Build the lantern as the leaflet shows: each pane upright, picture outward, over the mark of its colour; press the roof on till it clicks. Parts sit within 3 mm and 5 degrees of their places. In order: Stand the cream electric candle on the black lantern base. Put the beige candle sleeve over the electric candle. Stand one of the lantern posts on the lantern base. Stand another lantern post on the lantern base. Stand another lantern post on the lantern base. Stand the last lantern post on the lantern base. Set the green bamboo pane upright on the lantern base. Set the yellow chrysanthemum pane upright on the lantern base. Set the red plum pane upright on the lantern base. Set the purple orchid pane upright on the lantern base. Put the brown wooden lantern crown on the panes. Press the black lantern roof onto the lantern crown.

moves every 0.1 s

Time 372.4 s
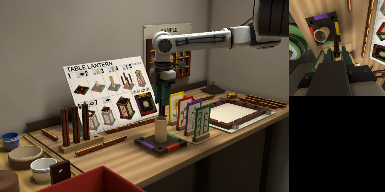C516 R516592541500600500436500577032e598523517

hold
hold
hold
R500488500
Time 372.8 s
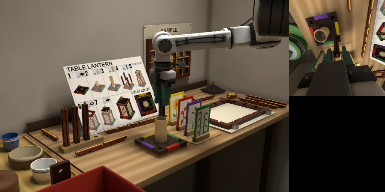C516 R516592541500600500436500577034e598523517

R500476499
R500465500
R498461499
R484463496e489478506
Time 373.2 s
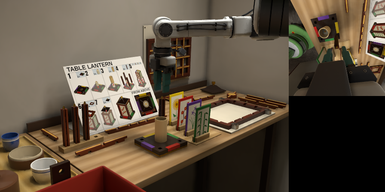C516 R516579541500600500436500577034e599516518

R469471492e472481509
R456483488500499500500e461489509
R449491487500499500503e454496507
R445498485e447498505
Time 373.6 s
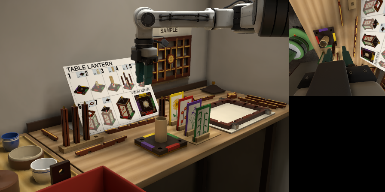C516 R496570536500600500436500577034e584511522

R443502485
R442503485500499501500
R441503485
R442504484500499500500e442499490
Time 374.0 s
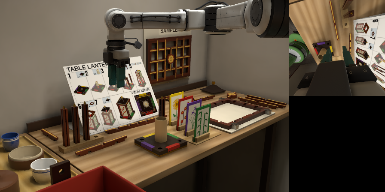C516 R474571531500600500435500576037e560512522

R443505484500499500500
R445505486
R449506487500499501503
R453506487
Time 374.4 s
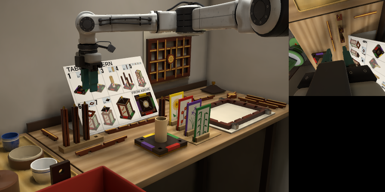C516 R448574525500600499434501575037e536512515

R458507489e456500477
R470509493e469500482
R483511496
R494509499
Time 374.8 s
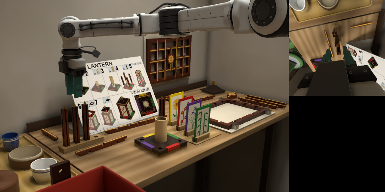C516 R437578522500600499434500575040e522513507

hold
hold
hold
hold
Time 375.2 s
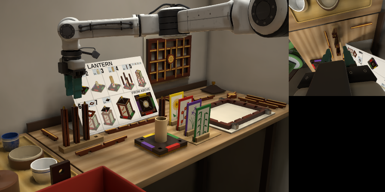C516 R437578522499600500434500575040e522514507

R501509500501500500500
R501519500
R500525500
R500524500
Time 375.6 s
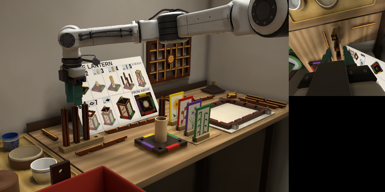C516 R437586522500600500434500575040e522518506

R500522500
R501519500
R500511500
hold
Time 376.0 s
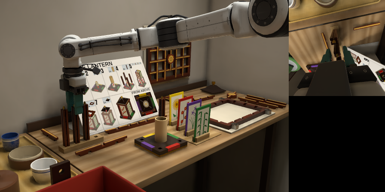C516 R437593522500600500434500575040e521522504

R500499500
R500499500500500499460
hold
hold
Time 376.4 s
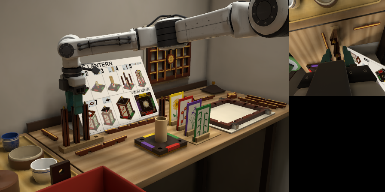C516 R437593522501600500434500575036e520522504

hold
hold
hold
hold
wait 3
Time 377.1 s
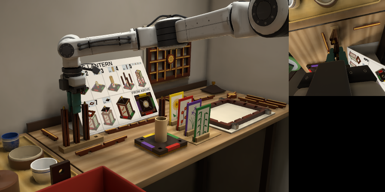C516 R437593522500600500434500575017e520522504

R501487500e503490504
R501474500e504484506
R500463500e504479506
R500458499
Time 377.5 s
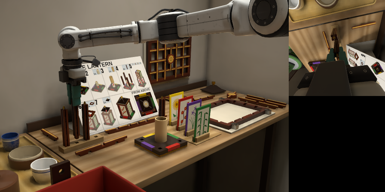C516 R437584522500600500434500575017e521516506

R501455499
R501455500
R500455500e501474502
R501455500500499500500
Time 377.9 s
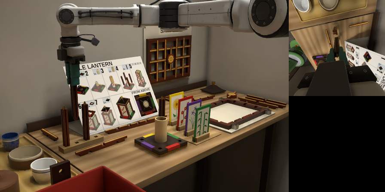C516 R437565522500600500434500575017e522507508

R504454500500497500500
R508454500500494500500
R518457501500487500500
R530463503500479500500e528478516
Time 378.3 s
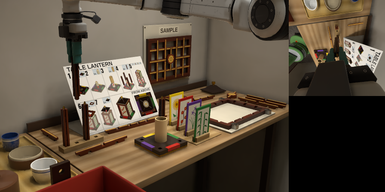C516 R441546522500600501426499568017e526497510

R543479504500469500500
R552497504500462500500
R555518504499460499500
R553529504500461499500e552519517
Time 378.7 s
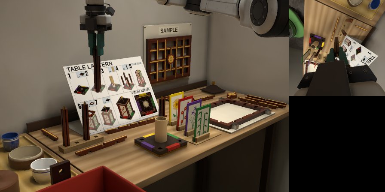C516 R458542523499600501405499531017e547497519

R549539504500463499500e550523513
R545541503500466500500
R541542503499470500500
R537543502500473500500e538523502
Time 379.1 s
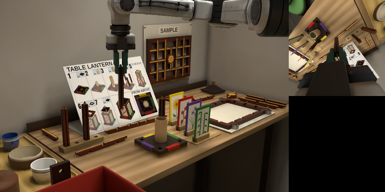C516 R481560525499600501403499474017e567508523

R532540502500476500500
R528538502500479499500
R524536502500482499500
R520534502500485500500
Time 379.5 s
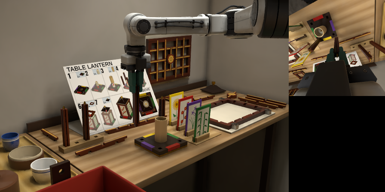C516 R493577525500600501416500445017e579516522

R515528501500489500500
R509521501500493500500
R504512500
hold
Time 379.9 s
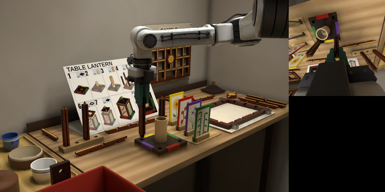C516 R497586526499600500423500436017e583522521

R500500500
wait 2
R500500500
R499502500
R499504500
R499505500
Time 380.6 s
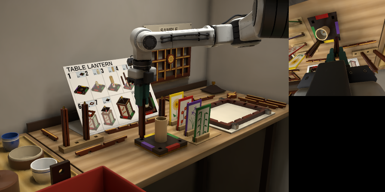C516 R497587526499600500423500436017e583522520

R500505500
R500505500
R500505500
R500505500
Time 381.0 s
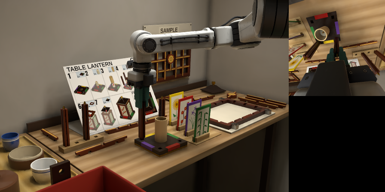C516 R497590526499600500423500436017e583524520

R500505500
R500504500
R500503500
hold
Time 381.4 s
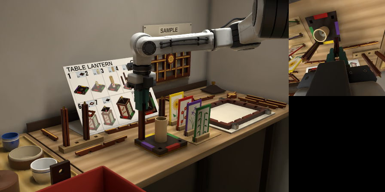C516 R497592526499600500423500436017e583525520

hold
R500501500500500501517
hold
hold
hold
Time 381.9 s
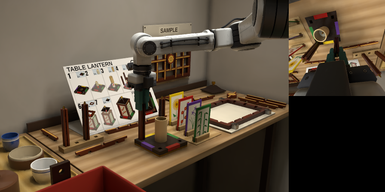C516 R497592526499600500423499436019e583525520

R500501500
hold
hold
hold
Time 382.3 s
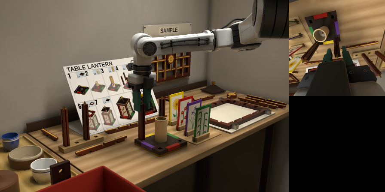C516 R497592526499600500423499436034e583525520

hold
hold
hold
R500487500e499489502
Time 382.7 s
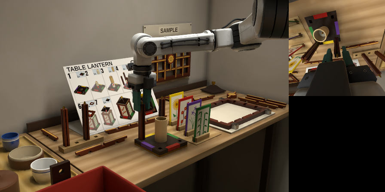C516 R497592526499600500423499436034e583525520

R500474500
R500464500
R497461499
R484464497
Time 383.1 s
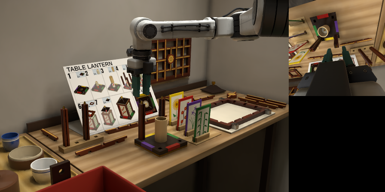C516 R496576526498600500423499436034e583517521

R468472494
R455483492500499499500e454486502
R448492491500499499503
R444499490
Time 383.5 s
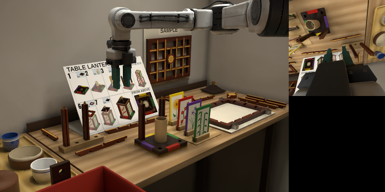C516 R479570523500600500424500435034e565512522

R442503490500500500504
R442505490e444499486
R442506490501499501500
R444506490
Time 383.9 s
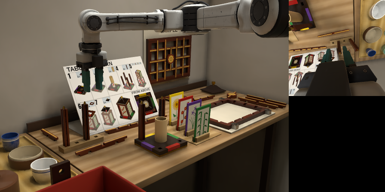C516 R452572519500600500424500435038e541512517

R447506491500499500500
R452507492
R457508493e456501470
R470511495e469501477
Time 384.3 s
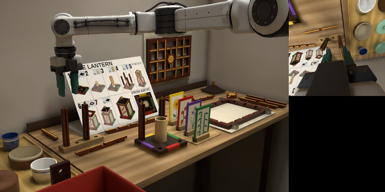C516 R432575515500600500425500434038e519513505

R483513498501499501500
R493509501
hold
hold
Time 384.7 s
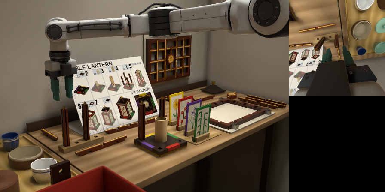C516 R429578515500600500425500434038e514514501

R501500500
hold
R501505500
R501515500500501500500
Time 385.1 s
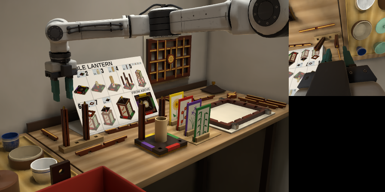C516 R429580515499600500425500434038e514514501

R501523500
R500525500
R500523500
R500521500
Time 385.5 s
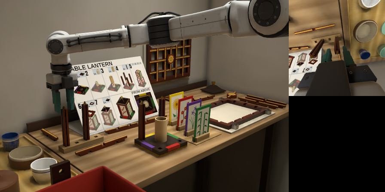C516 R429590515500600500425500434038e514520499

R500514499
R500507499
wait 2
R500499500500500500462
hold
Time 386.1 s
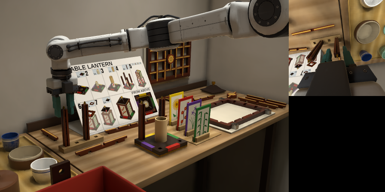C516 R429593515500600500425500434038e513522498

hold
hold
hold
hold
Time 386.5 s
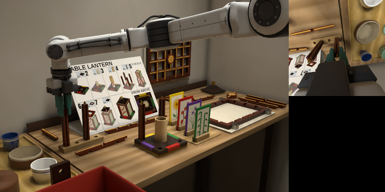C516 R429593515500600500425500434018e513522498

hold
hold
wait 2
R501486500e501491504
R503473500500502500500e505482509
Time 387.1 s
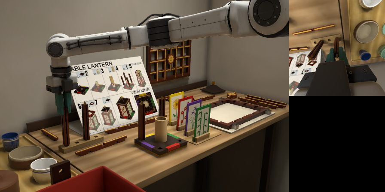C516 R429589515499600500425500434017e513521499

R514470500500515500500e518485518
R528478498500530500500e531493526
R538487497499541500500
R543494496499546500500
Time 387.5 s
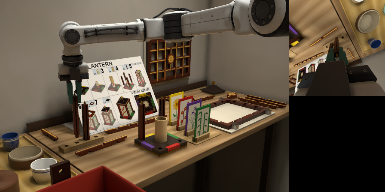C516 R441581514499600501403499474017e525517508

R545499495499548499500e543508522
R545500496499548499500
R544501496499549500500
R544501496500549500500
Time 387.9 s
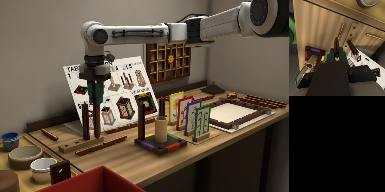C516 R458581512499600500406499535017e544522516

R545501496500549499500e543512509
R545501496499548499500
R545501496499548500500
R544502495499549500500
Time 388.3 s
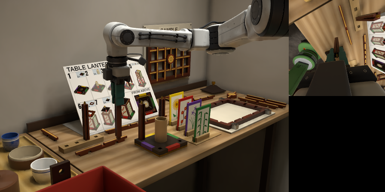C516 R477582510500600500451500587017e562528519

R544501496500549499500e541516498
R544501496500548499500e542501501
R545501496500548500500e543500499
R545502496499548500500e544505495
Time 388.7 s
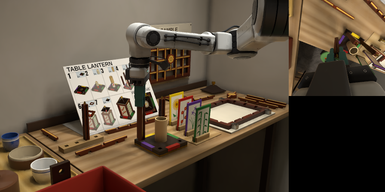C516 R498582508500600501528499596017e580532518

R542503496499547500500e542498495
R539504497499543499500e538498494
R529507498500532499500e528505492
R517510498500520500500e518510492
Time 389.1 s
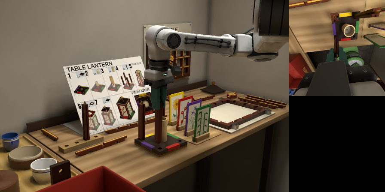C516 R512585507500600500574500568017e596533515

R507507499500509500500e508507495
R503502500e502503498
hold
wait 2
R499501499
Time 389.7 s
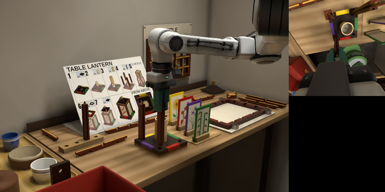C516 R513586507500600500577500564017e598535514

R499503499
R500505499
R500505499
R500505499
